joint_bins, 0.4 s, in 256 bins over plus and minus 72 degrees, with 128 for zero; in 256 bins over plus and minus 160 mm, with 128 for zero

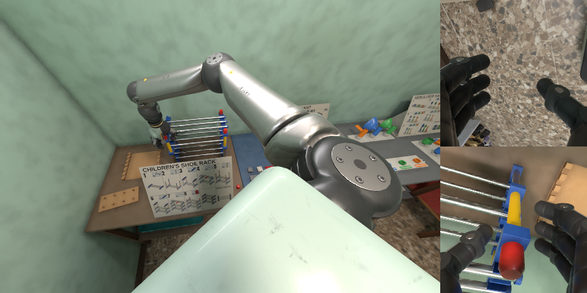R joints 95 18 -113 68 -70 3 64, 663 -168 1036, 14 -8 -99, 22 97 -5, 44, tips 0 -31 145, 23 30 147, 0 30 146, -23 30 146. L joints -7 12 -123 26 -12 -21 -108, -193 316 524, -32 25 -91, 50 -77 -39, 50, tips 0 34 145, 23 -33 147, 0 -33 147, -23 -33 147. Torso joints 895. Base. Head -41 52. Camera 110 -49 1615, 46 -41 -78, -66 -75 0

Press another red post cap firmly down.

119 120 126 102 129 147 112 89 128 128 128 128 128 128 128 128 128 128 128 128 128 128 128 128 128 128 128 101 128 128 128 128 128 128 128 128 128 128 128 128 128 128 128 128 128 128
